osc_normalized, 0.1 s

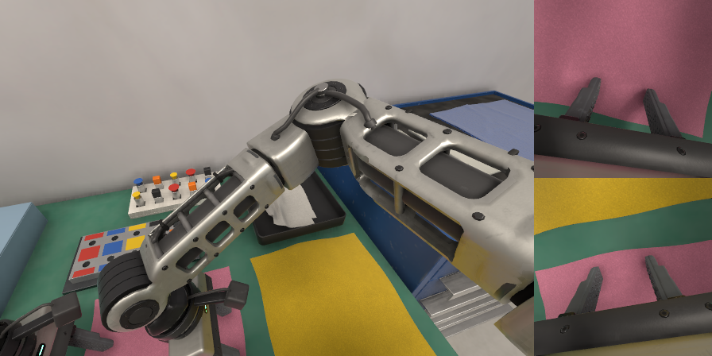R 279 -18 16, -2 -38 -93, -100 5 0, 57. L 294 173 16, -2 -38 -93, -100 5 0, 57. Base. Head -20 40. Camera 119 -29 466, 72 -26 -64, -34 -94 0

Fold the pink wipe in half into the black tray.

[0.000, 0.000, 0.000, 0.000, 0.000, 0.000, -0.04, 0.000, 0.000, 0.000, 0.000, 0.000, 0.000, -0.04, 0.000, 0.000, 0.000, 0.000, 0.000]
